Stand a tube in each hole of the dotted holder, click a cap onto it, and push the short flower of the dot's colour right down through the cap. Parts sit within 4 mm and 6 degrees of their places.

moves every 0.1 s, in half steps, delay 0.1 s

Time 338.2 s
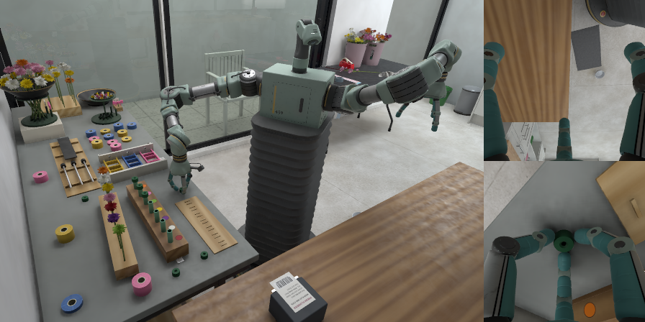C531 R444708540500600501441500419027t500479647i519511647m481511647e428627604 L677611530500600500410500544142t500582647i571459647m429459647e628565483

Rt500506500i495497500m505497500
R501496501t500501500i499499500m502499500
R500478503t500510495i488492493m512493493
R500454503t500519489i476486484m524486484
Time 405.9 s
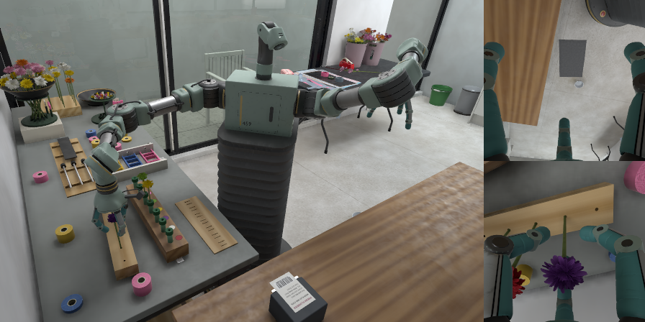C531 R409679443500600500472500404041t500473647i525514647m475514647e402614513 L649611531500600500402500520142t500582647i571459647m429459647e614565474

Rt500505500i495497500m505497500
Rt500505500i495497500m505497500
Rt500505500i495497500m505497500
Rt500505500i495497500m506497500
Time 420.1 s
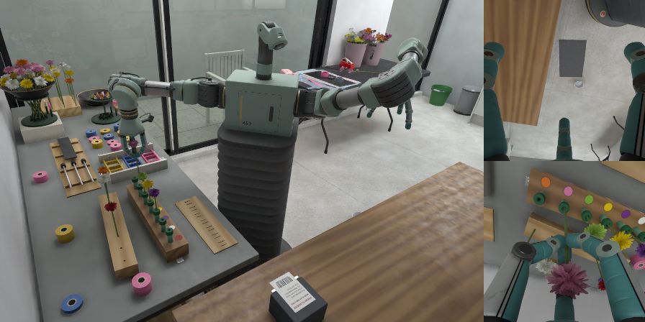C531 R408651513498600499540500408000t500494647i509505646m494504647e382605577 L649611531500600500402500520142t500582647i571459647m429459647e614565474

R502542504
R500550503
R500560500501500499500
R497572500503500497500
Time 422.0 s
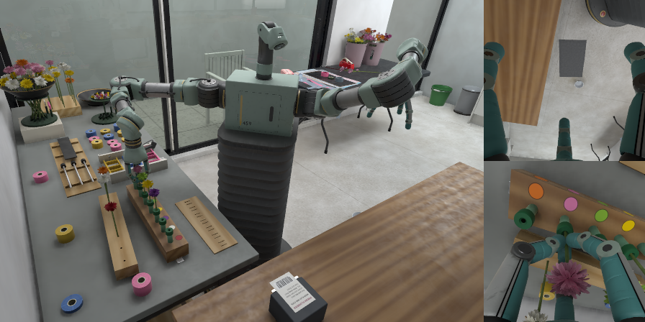C531 R408678513500600500540500408002t500493647i510506647m493504647e383609578 L649611531500600500402500520142t500582647i571459647m429459647e613565474

Rt500495500i504502500m496502500
Rt500487500i510506500m489506500
Rt500480500i516509500m484509499
Rt500475500i522512500m479512499
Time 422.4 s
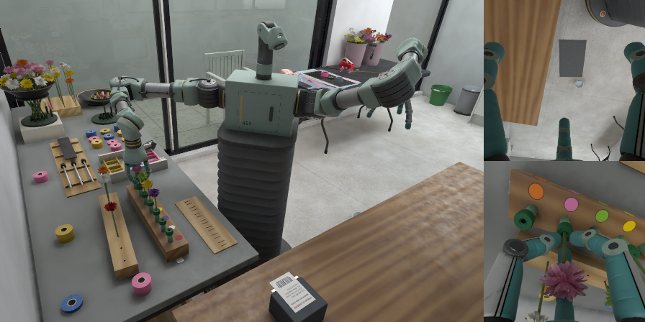C531 R408679513500600500540500408018t500484647i516509646m486508647e383609578 L649611531500600500402500520142t500582647i571459647m429459647e613565474

Rt500480500i517510500m482510500
Ri509505500m488507500
Ri503502500
hold
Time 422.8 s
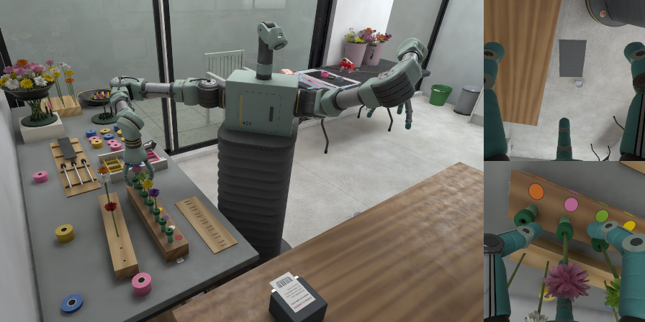C531 R408679513500600500540500408062t500461647i534520647m467519647e383609578 L649611531500600500402500520142t500582647i571459647m429459647e614565474

hold
R501492501
R501468501
R501440501
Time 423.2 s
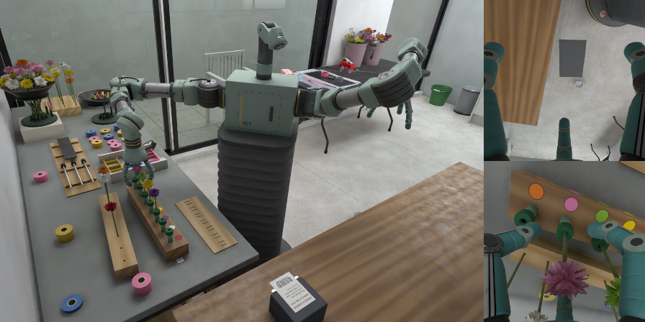C531 R408678513500600500540500408064t500460647i534520647m465520647e383609578 L649611531500600500402500520142t500582647i571459647m429459647e614565474

R501424501
R500420503
R497416500
R486412501
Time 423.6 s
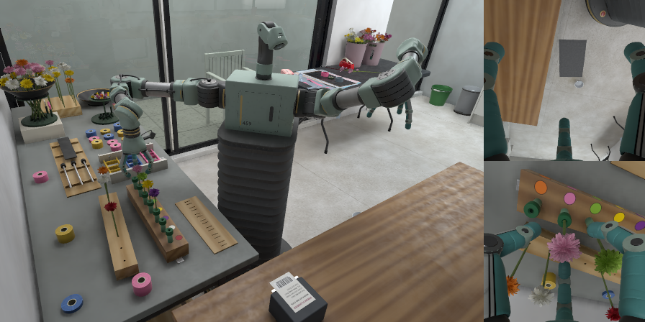C531 R408666513500600500540500408064t500460647i534520647m465520647e383608579 L649611531500600500402500520142t500582647i571459647m429459647e614565474

R450430495
R409458493
R372486489
R359502488
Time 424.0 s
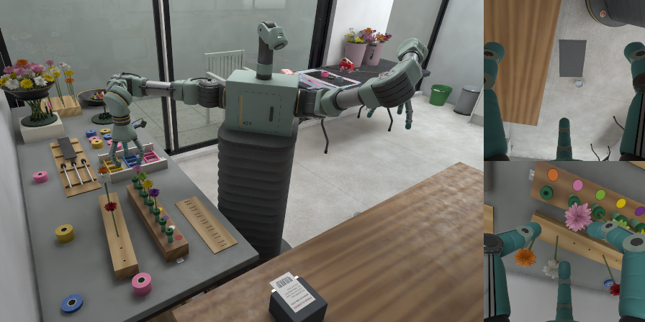C531 R398656512500600500540500408064t500460647i534520647m465520647e383607580 L650611531500600500402500520142t500582647i571459647m429459647e614565474

R378508491
R409508493
R452502497
R480498498
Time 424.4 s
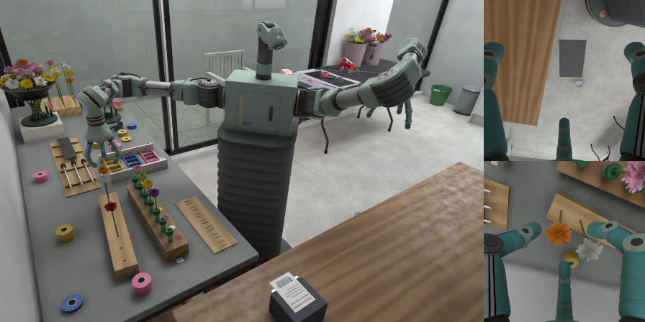C531 R377657511501600500540500408064t500460647i534520647m465520647e383607581 L649611531500600500402500520142t500582647i571459647m429459647e614565474

hold
hold
hold
R500540500t500504500i496498500m503498500
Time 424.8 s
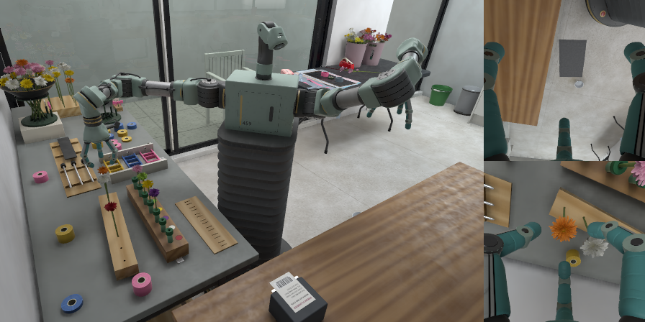C531 R376657510500600500540500408064t500460647i534520647m465520647e383607580 L649611531500600500402500520142t500582647i571459647m429459647e614565474

R499580499t500505500i496497500m504497500
R500606500501500501500t500505500i496497500
R500596500t500505500i496497500m504498500
R501572501t500505500i495498500m504498500
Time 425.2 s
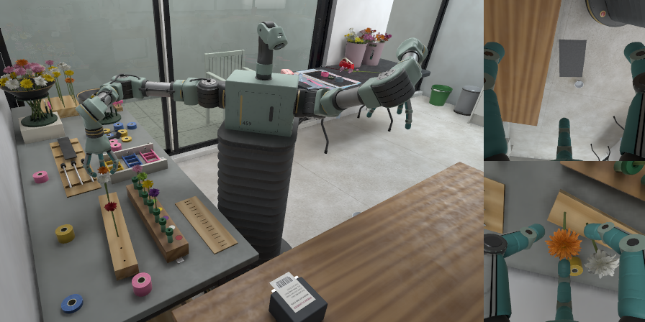C531 R376670510500600501540501408054t500465647i530517647m469518647e383608580 L649611531500600500402500520142t500582647i571459647m429459647e614565474

R500548503t500505500i495498500m504498500
R501528501t500505500i495498500m504498500
R503516503t500505500i496497500m504498500
Rt500505500i496497500m504498500
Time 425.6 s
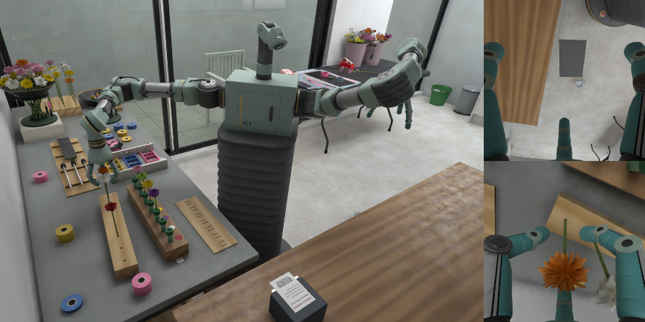C531 R376679510500600500540501408043t500472647i525515647m473515647e383609579 L649611531500600500402500520142t500582647i571459647m429459647e614565474

Rt500505500i496497500m504498500
Rt500505500i496498500m504498500
Rt500505500i495498500m504498500
Rt500505500i495498500m504497500
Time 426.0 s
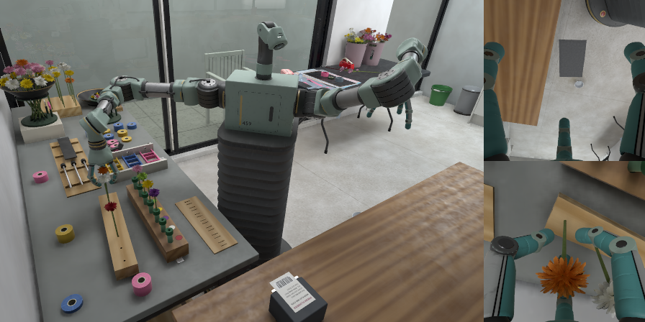C531 R376680510500600500540501408032t500478647i520512647m478513647e383609579 L649611531500600500402500520142t500582647i571459647m429459647e614565474

Rt500505500i496497500m504497500
Rt500505500i496497500m504497500
Rt500505500i496497500m504498500
Rt500505500i495497500m504498500
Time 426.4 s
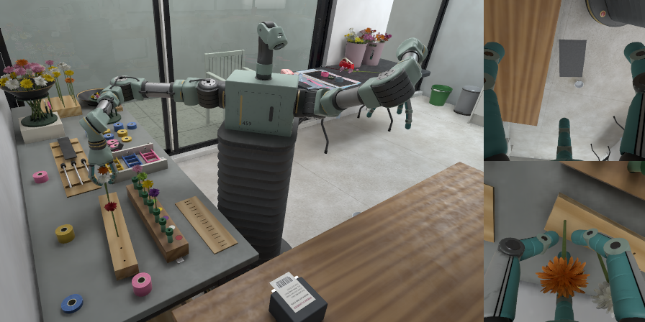C531 R376680510500600500540500408020t500484647i515509647m482510647e383609579 L649611531500600500402500520142t500582647i571459647m429459647e614565474

Rt500505500i495497500m504498500
Rt500505500i495497500m504498500
Rt500505500i495497500m505498500
Rt500505500i495497500m505497500
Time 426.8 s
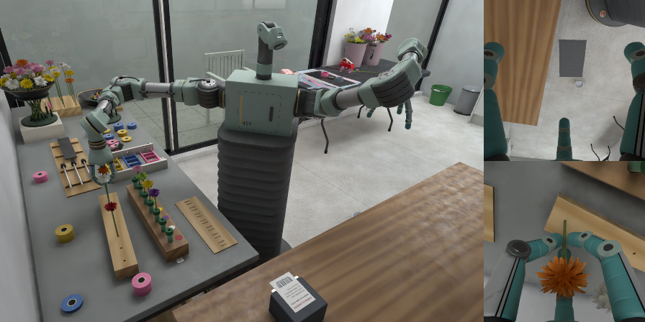C531 R376680510500600500540500408008t500490647i510506647m487508647e383609579 L649611531500600500402500520142t500582647i571459647m429459647e614565474

Rt500505500i495497500m505497500
Ri495497500m505497500
Rt500502498i496498497m503498498
Rt500505496i492496494m508495495
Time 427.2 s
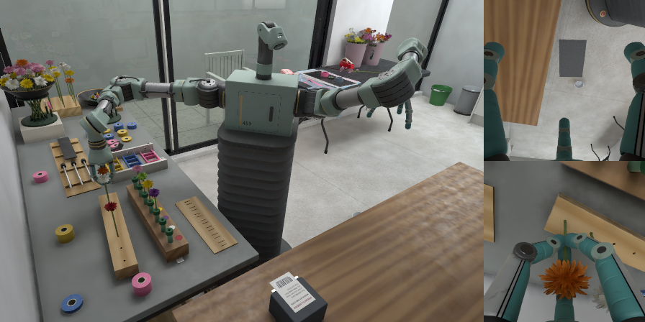C531 R376680510500600500540500408001t500494648i507504648m490506648e383609579 L649611531500600500402500520142t500582647i571459647m429459647e614565474

Rt500509494i488494491m512493492
R500494503i489494493
R501476501t500508496
R503452503
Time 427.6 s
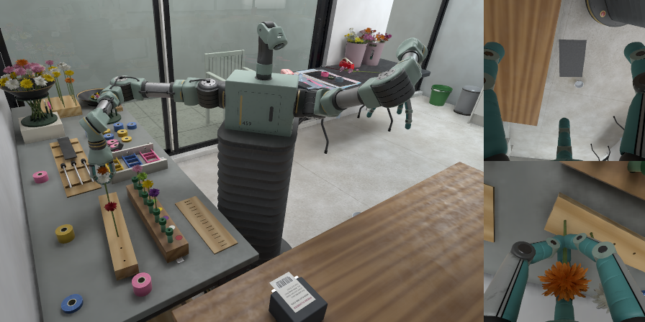C531 R376679510500600500540501408000t500494646i506503646m491505647e383609579 L649611531500600500402500520142t500582647i571459647m429459647e614565474

R512424508500504500500
R526408519500506500500
R555406537500512500500
R582412553500516500500
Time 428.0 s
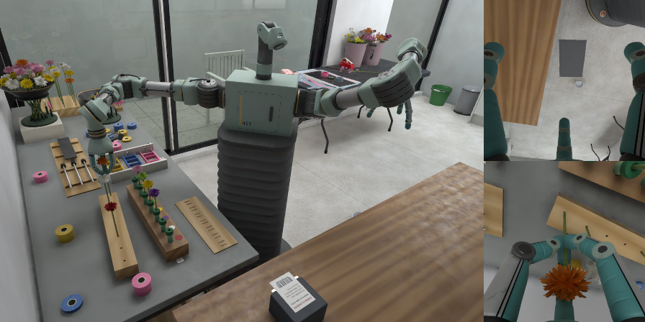C531 R378667512500600500538500407000t500495646i506503646m491505647e383608581 L649611531500600500402500520142t500582647i571459647m429459647e614565474

R596418564500520500500
R595426565500520500500
R579440553500516500500
R558456540501512499500
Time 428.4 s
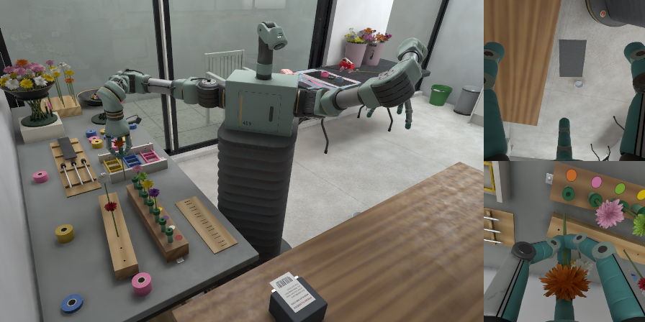C531 R394654521499600500528500404000t500495646i506503646m491505647e384605590 L649611532500600500402500520142t500582647i571459647m429459647e614565474

R534476523501508499500
R515488511
hold
Ri490496494
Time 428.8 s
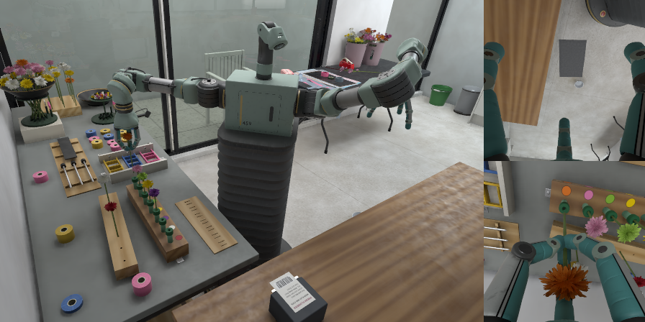C531 R400649525499600500523500403000t500495646i506503646m491505647e385604592 L649611531500600500402500520142t500582647i571459647m429459647e613565474

hold
R501500501
R501514501
R500530503500500497500
R502540504
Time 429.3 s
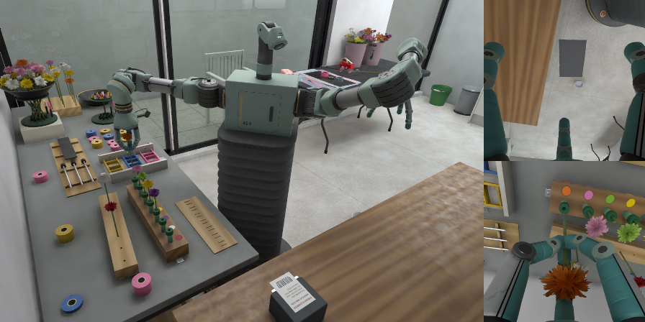C531 R399650525499600500523500403000t500495646i506503646m491505647e385604592 L649611531500600500402500520142t500582647i571459647m429459647e613565474

R500542503
R500550503
R500560503
R502572504
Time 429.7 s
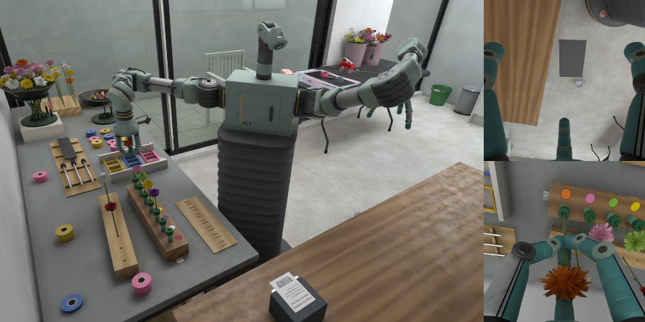C531 R399658525501600500523500403000t500495646i506503646m491505647e385605594 L649611531500600500402500520142t500582647i571459647m429459647e613565474

R503576503
R503574503m512494492e497512494
R501566501
R501550501
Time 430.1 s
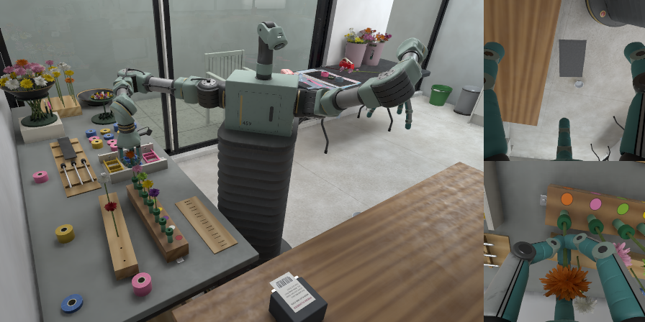C531 R400671525501600500523500403000t500495646i506503646m491505646e385606594 L649611531500600500402500520142t500582647i571459647m429459647e613565474

R501534501
R501518501
hold
hold
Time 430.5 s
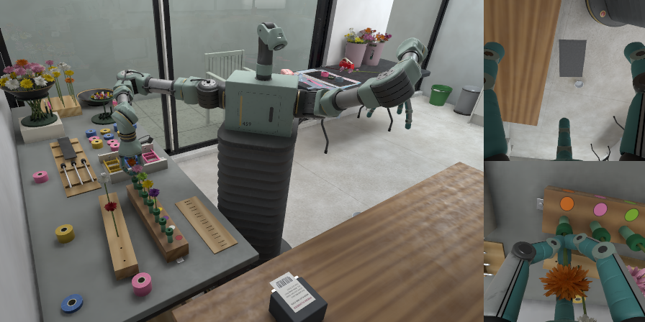C531 R400679525501600500523500403000t500495646i505503646m491505646e385607593 L649611531500600500402500520142t500582647i571459647m429459647e613565474

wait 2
Rt500505497i493498496m509495495
Rt500502499i497499499m503498499
Rt500499500i501500500m499500500
Rt500498500i502501500m498501500
Rt500496500i503502500m497502500
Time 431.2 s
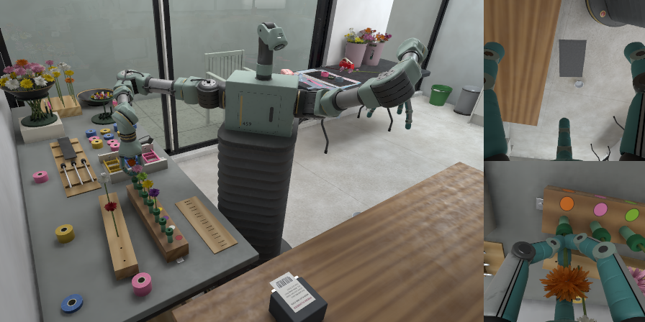C531 R400679525501600500523500403000t500494646i506503646m490506646e385607593 L649611531500600500402500520142t500582647i571459647m429459647e613565474

Rt500496500i504502500m497502500
Rt500486500i511507500m489506500
Rt500479500i517510500m483510500
Rt500474500i522513500m478513500
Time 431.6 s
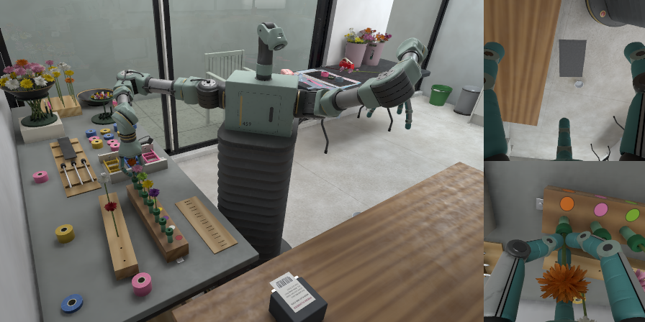C531 R399679525501600500523500403012t500488646i511506646m486508646e385607593 L649611531500600500402500520142t500582647i571459647m429459647e613565474

Rt500480501i518511501
Rm492505500
Rm498501500
hold
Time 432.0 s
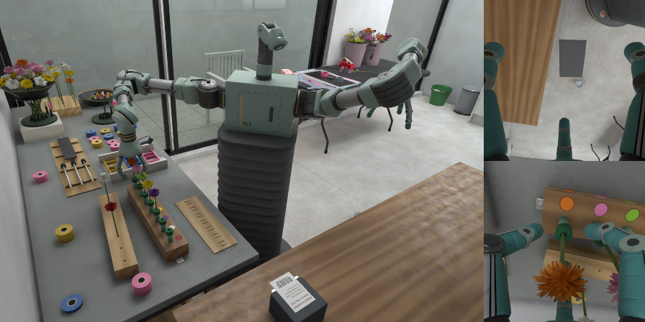C531 R400679525501600500523500403061t500462647i532519647m465520646e385607593 L649611531500600500402500520142t500582647i571459647m429459647e613565474

hold
R500492503
R500468503
R501440501
